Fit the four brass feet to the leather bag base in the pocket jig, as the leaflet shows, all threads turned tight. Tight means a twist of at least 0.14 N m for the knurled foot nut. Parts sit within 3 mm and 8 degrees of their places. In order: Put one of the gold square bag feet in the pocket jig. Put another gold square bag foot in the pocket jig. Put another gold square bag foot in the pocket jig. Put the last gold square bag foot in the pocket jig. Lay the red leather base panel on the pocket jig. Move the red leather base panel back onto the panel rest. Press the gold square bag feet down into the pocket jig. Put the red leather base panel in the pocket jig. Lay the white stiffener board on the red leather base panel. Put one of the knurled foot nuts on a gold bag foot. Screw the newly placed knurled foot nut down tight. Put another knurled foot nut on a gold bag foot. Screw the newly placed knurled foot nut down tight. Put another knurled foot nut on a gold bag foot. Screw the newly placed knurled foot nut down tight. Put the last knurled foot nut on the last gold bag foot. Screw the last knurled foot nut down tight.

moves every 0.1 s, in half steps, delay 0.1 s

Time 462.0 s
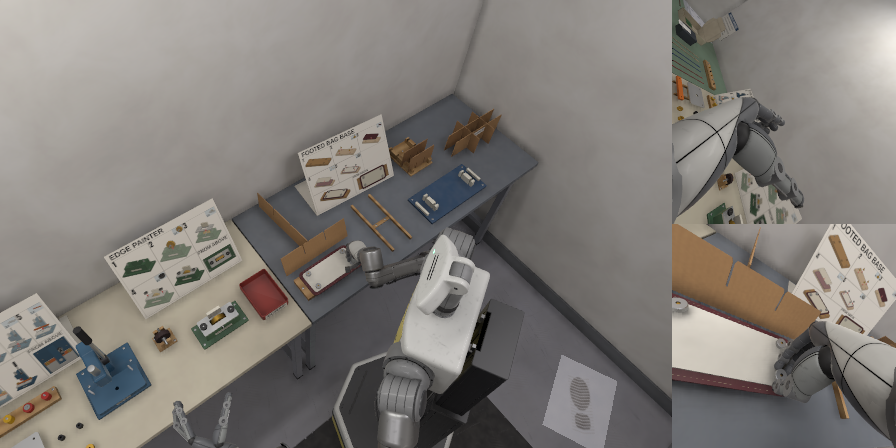C557 R535920481500600500462500593016t516534635i526565636m506566635r489546560e628890477 L432810321481482597598498519103t509510633i525388635m507387635r489387631e540856243

R504498501499390502500i500501500m500501500e571374624
R504498501497388501500t500497500i500504500m500504500
R504498499497386501500t499496499i500504500
R503496499496386501500t500498500e490334613
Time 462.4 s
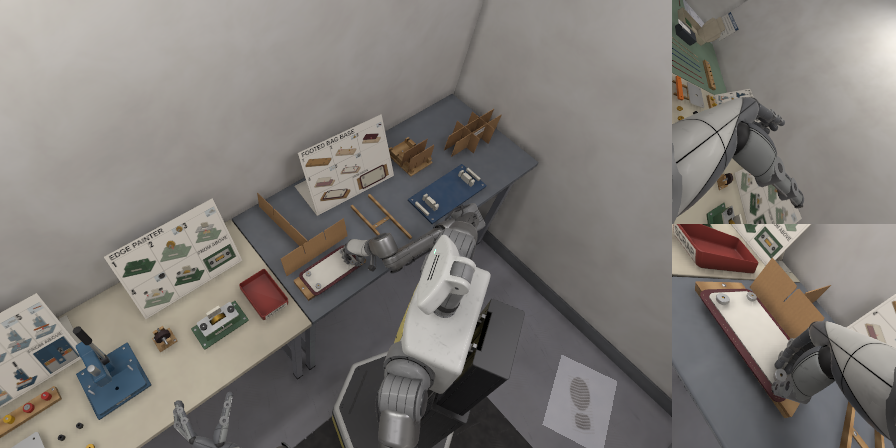C557 R535920482501600502412500548019t515532635i526567636m506568635r489546560e640867500 L433809321481482597598498519103t509510633i525388635m507387635r489387631e540856243

R503496499496386501500i500503500r500498504
R502496501496392501500t500501500r500498506
R503496503495408502500r500497507
R502496507496422501500r500499505e415400544
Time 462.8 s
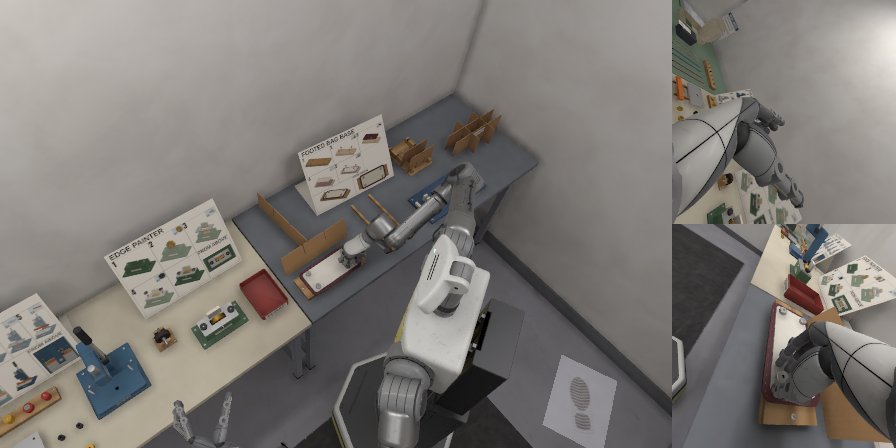C557 R535920481501600502408501460024t515530634i526571636m506570635r489544565e632835521 L433810321481483597598498519103t509510633i525388635m507387635r489387631e540856243

R502496505496426499500m501501500r500500504e410418532
R504496501498426499500
R502496501498426499500r500500502
R500496500499422497500
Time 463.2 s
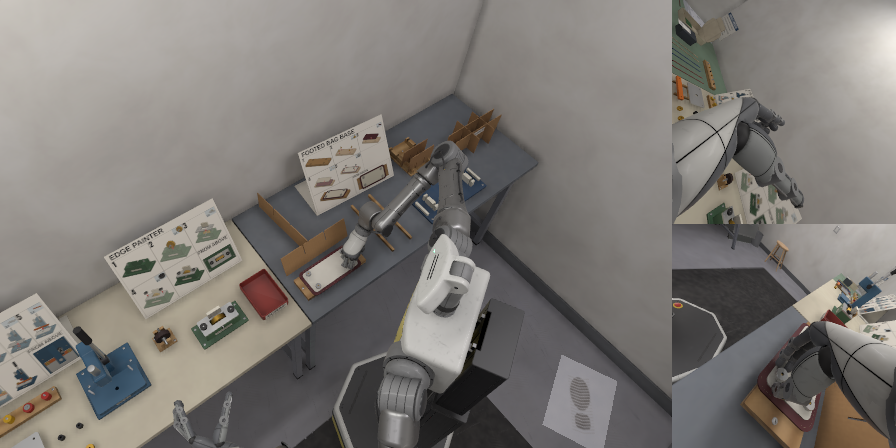C557 R536920482499600501442501418025t515530634i526571636m507571635r489544570e615817529 L433809321481483597598498519103t509510633i525388635m507387635r489387631e540856243

R501494498499408497500
R499494496499392497500r500500501
R499496496499386497500
R499498497499386496500
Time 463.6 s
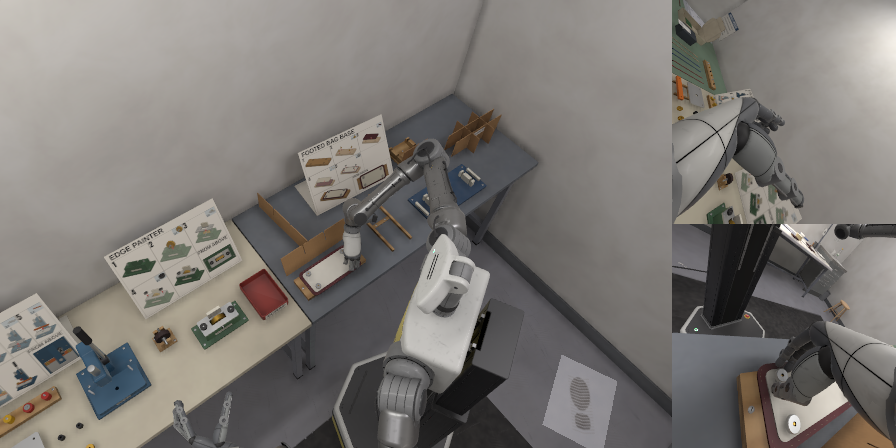C557 R536920482498600501508501400025t515530634i526571636m507571635r489544571e599817531 L433809321481483597598498519103t509510633i525388635m507387635r489387631e540856243

R501500498501386496500e405530481
R501500498501386498500
R501498498503386499500
R500498500503396497500e421510477
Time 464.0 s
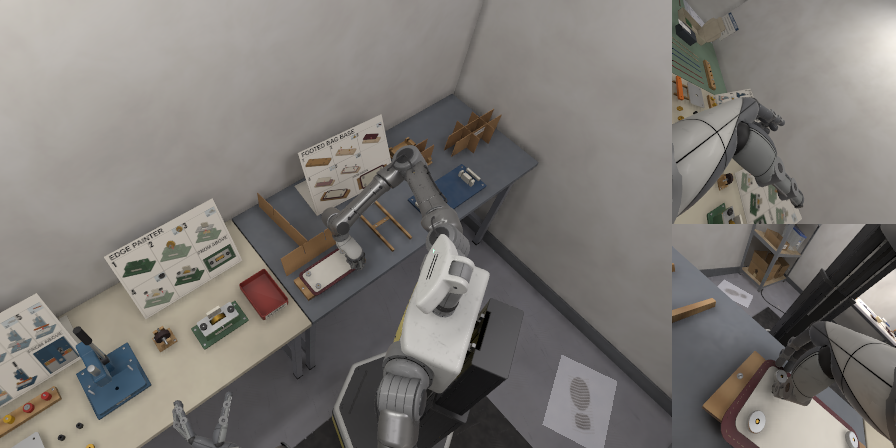C557 R536920482499600499579500439025t515530634i526571636m507571635r489544571e581823528 L432810321481483597598498519103t509510633i525388635m507387635r489387631e540855243

R498498499503438497500
R498498499503476499500
hold
hold
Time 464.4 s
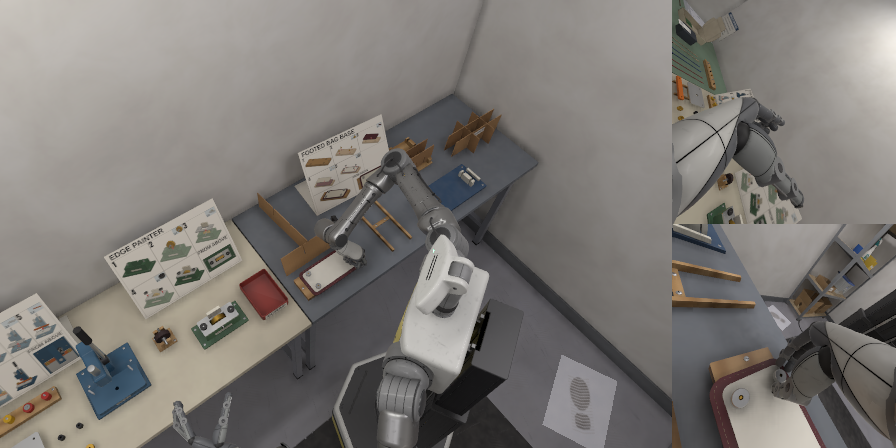C557 R536920482500600500596500473025t515530634i526571636m507571635r489544571e571824525 L432810321481482597598498519103t509510633i525388635m507387635r489387631e540856242

Rt500502500i500497500m500498500
Rt501505500i500494500m500495500
Ri500494500
Rt501504500i500494500m500495500
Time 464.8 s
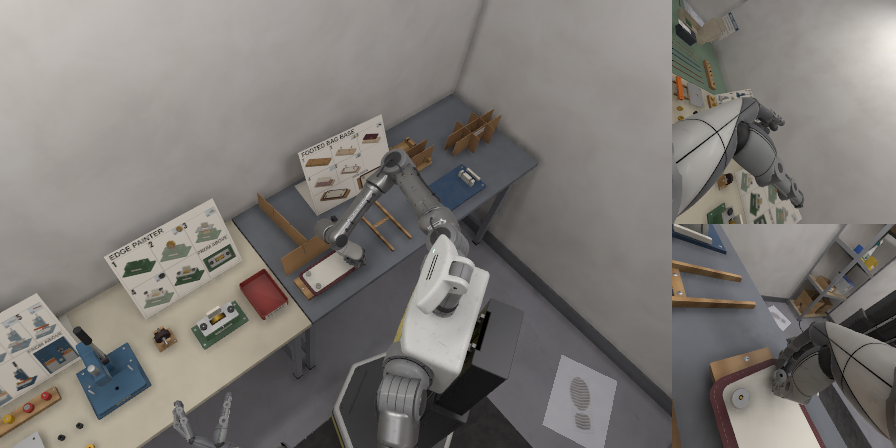C557 R536920482500600500596500473021t516532634i526568636m507569635r489544571e571824525 L433810321481483597598498519103t509510633i525388635m507387635r489387631e540856242

Rt500499500i500494500m500495500
Rt500502499i500498499m500499499
Rt501507498i499497498m500498498r500500499
Rt501512497i499497498m499497498r500500497
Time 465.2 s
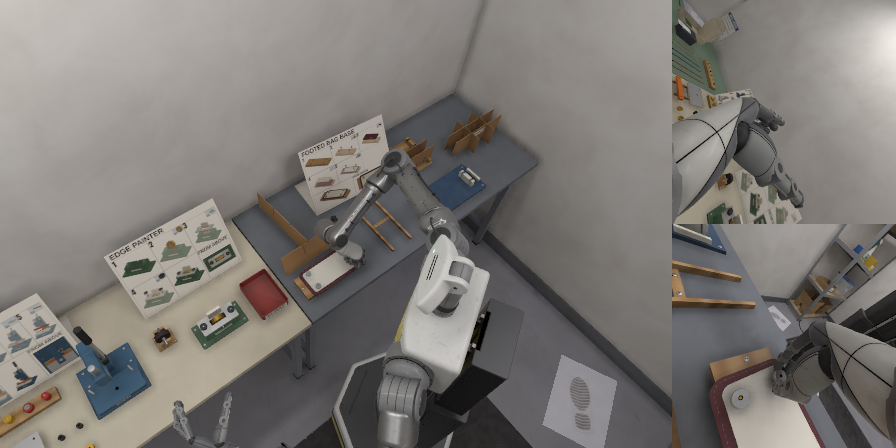C557 R536920482500600500596500473016t515532634i526563636m507565636r489544571e571824525 L433810321481482597598498519103t509510633i525388635m507387635r489387631e540856242

R502498501500510500500t501513496i499495498m499496498
R504498499500550500500t501512497r500500497
R504498499500590500500t501511497m500495498r500500497
R504498501499608502500t501510497i498494498m500496499r500500497
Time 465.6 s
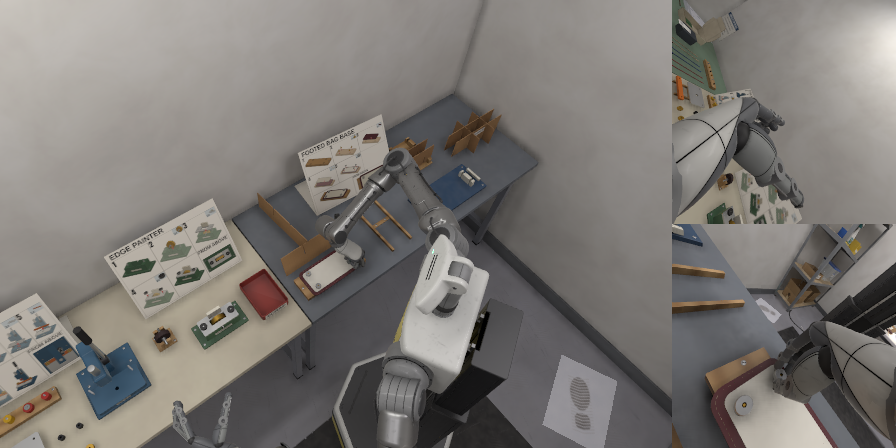C557 R535920482500600501587500451013t516535634i526564635m506565634r489544568e573824526 L432810321481482597598498519103t509510633i525388635m507387635r489387631e540856242

R504498501497612501500t501510497r500500497
R504498501497614501500t501511497r500501497e583472518
R504498499499612502500t500511497r500501497
R503498499499612502500t500511497r500501497
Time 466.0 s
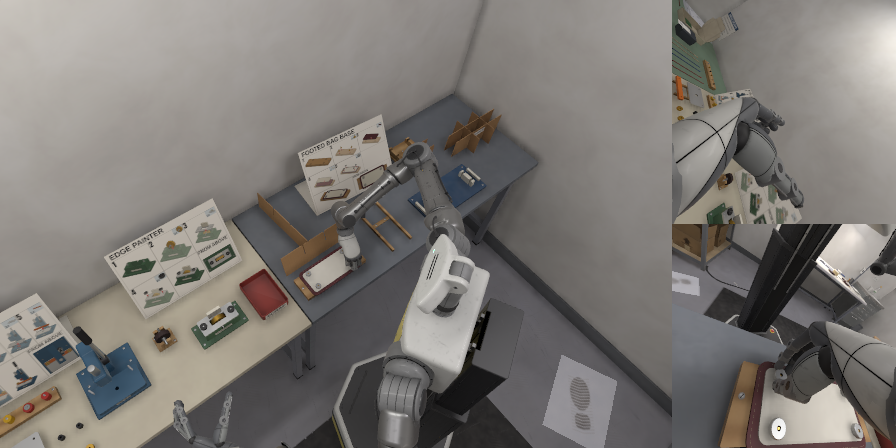C557 R536920482501600501523501403013t516535634i526564635m506565635r489544563e590820530 L433809321481483597598498519103t509510633i525388635m507387635r489387631e540855242

R504500501499608502500t500511497
R504500501499596504500t500510497r500501498
R503498499499582504500t500510497r500502499e571498497
R503500499499574504500t500510497e582528491
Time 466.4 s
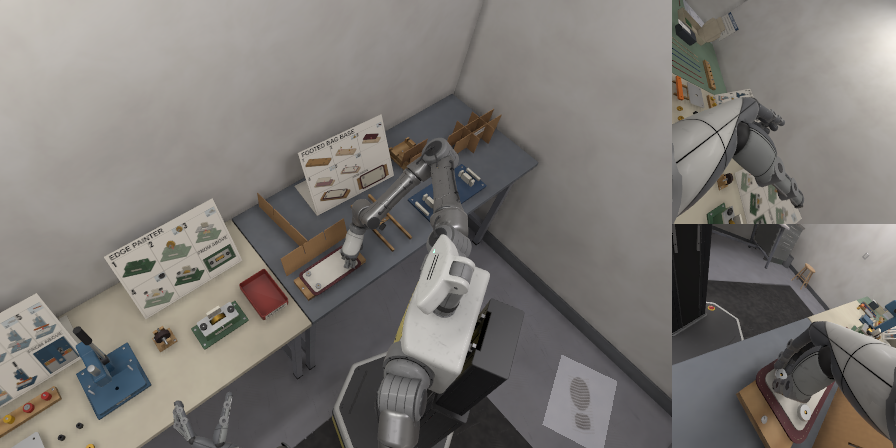C557 R536920482501600501452502412013t516536634i526564635m506565635r489545561e606815531 L433809321481482597598498519103t509510633i525388635m507387635r489387631e540855242

R503500497499572504500t500510497
R503498497499574504500t500510497
R501498496499576504500t500510497
R501500496501590503500t499510497
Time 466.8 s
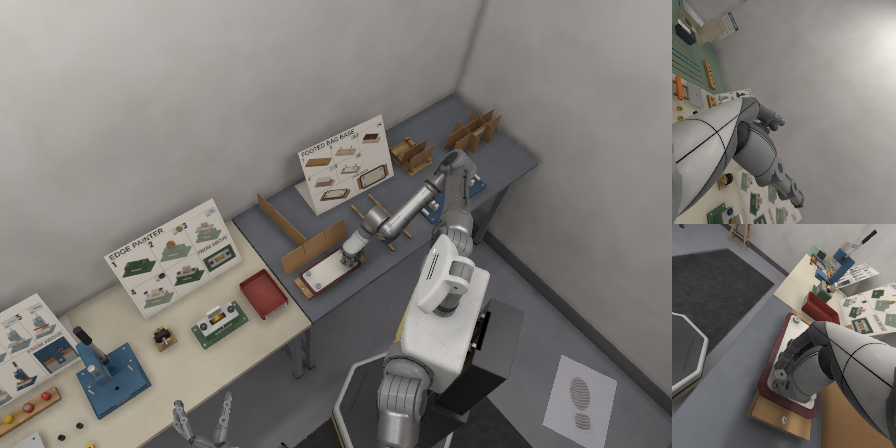C557 R536920482501600500414501449013t516535634i526564635m506565635r489547560e624825527 L433809321481483597598498519103t509510633i525388635m507387635r489387631e540856242

R501500496503604503500t499510497e601658406
R502498501503614503500t499511497
R502498501503614503500t499511497
R500500500504614501500t499510497
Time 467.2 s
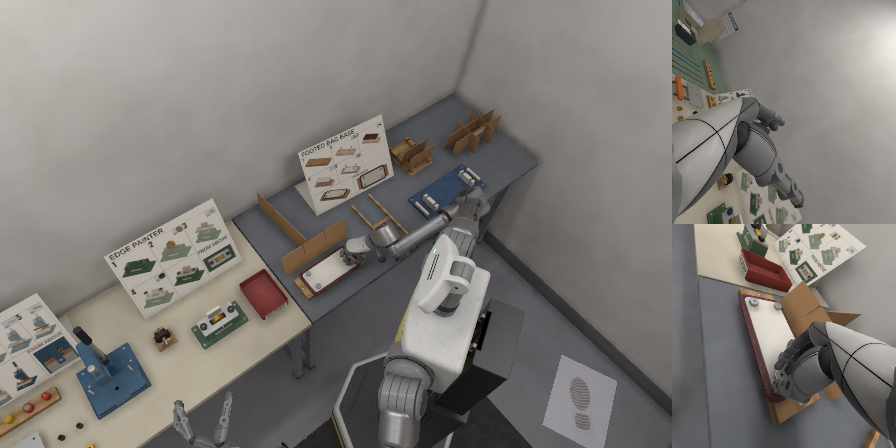C557 R536920482500600499402501522013t516535634i525564635m506565635r489547560e642854509 L433809321481483597598498519103t509510633i525388635m507387635r489387631e540855242

R500498500502614501500t499510497
R500498500503614499500t499510497e431634365
R503498499503606499500t499510497
R503498499503568499500t499510497
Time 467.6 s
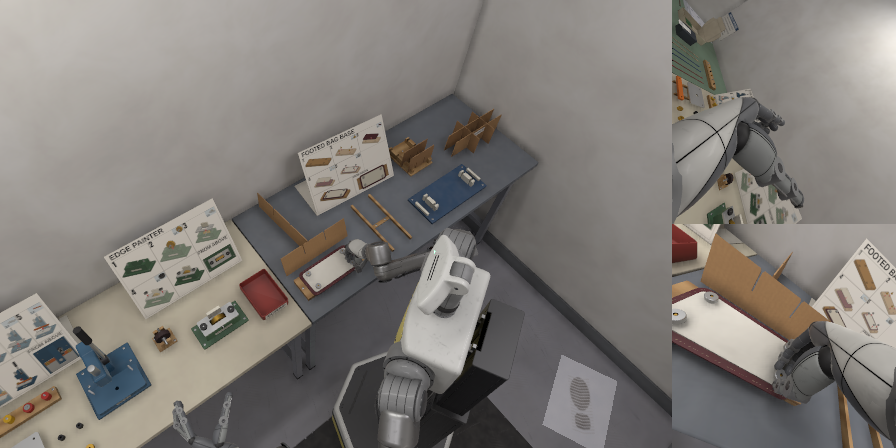C557 R535920482499600499449501586013t516535634i525564635m506565635r489547560e636885481 L432810321481483597598498519103t509510633i525388635m507387635r489387631e540856243

Rt499510497
Rt498510497
Rt498510497
Rt498510497
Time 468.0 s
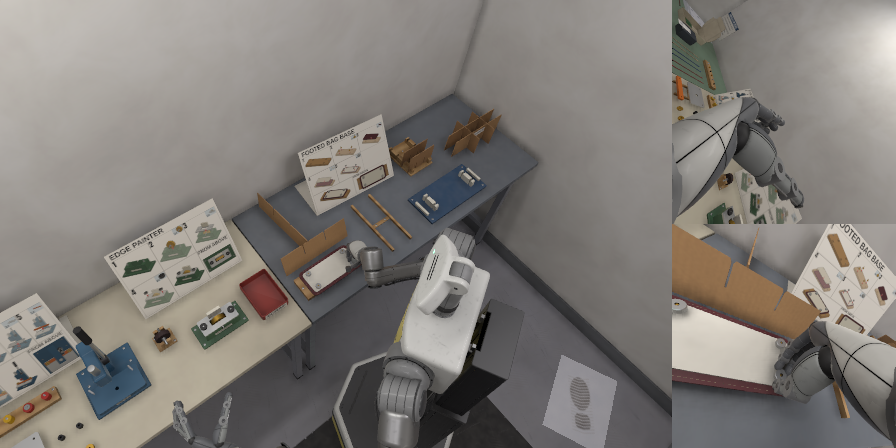C557 R535920482499600500467500595013t516535634i525564635m506565635r489547560e629893471 L432810321481482597598498519103t509510633i525388635m507387635r489387631e540856243

Rt498510497
Rt498510497
Rt498510497
R501498503t498510497
